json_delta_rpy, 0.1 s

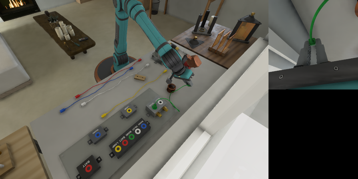R 837 -133 920, 53 36 -77, -85 18 -50, 13. Camera 952 -746 1533, -43 45 -78, 74 67 -1

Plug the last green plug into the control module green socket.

{"arm": {"position": {"x": -5.5, "y": -26.6, "z": 7.8}, "rotation": {"roll": -4.5, "pitch": -0.8, "yaw": 0.8}, "grip": 0.00}}
